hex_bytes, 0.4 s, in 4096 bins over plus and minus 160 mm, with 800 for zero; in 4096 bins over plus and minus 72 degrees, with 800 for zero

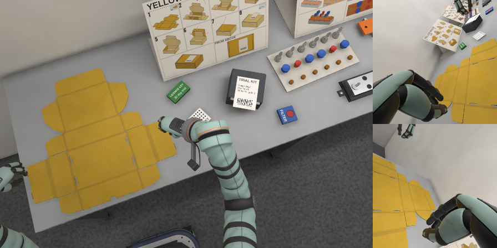R -55 868 229, -16 98 10, -85 -19 50, 7, tips 13 28 105, 18 47 106, 4 48 105. L -456 870 100, 8 98 18, -40 20 -90, 7, tips 13 -28 105, 18 -47 106, 4 -47 105. Base. Camera 1932, 0 96 28, 100 0 0

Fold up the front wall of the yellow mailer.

7D67EA80C7FE805801F428018098018008027F380080B7FE8187DA804800800800F427F57F17FD8007FC7FC8007FE7F37AE8AD847
